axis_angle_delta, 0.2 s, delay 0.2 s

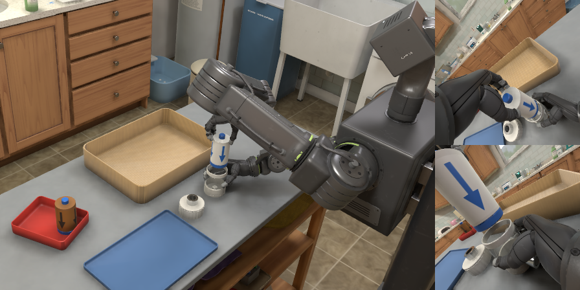R 503 25 846, 0 96 -27, 100 0 0, 57, tips 13 5 104, 18 74 106, 3 75 105, -10 76 102, -23 73 91. L 504 17 996, 1 1 -100, -99 -17 -1, 45, tips 13 -11 105, 17 -68 105, 3 -69 105, -11 -61 102, -23 -63 92. Base. Camera -211 1010 1800, 49 -67 -56, -76 -64 11

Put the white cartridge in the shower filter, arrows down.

right position: 0.0 0.0 0.0; rotation: 0.37 0.92 -0.09 0.1; gripper: 4.2; thumb: 0.2 3.8 -0.9; index: -0.1 -1.8 -0.1; middle: 0.0 -1.0 -0.1; ring: 0.1 -0.6 0.0; little: 0.0 -0.3 0.1
left position: 0.0 0.0 -0.7; rotation: -0.61 -0.66 -0.44 0.2; gripper: 3.0; thumb: 0.1 -3.0 -0.8; index: -0.1 1.8 -0.3; middle: 0.0 1.1 -0.2; ring: 0.0 0.1 0.0; little: 0.0 0.0 0.0
base: 0.0 0.0 0.0
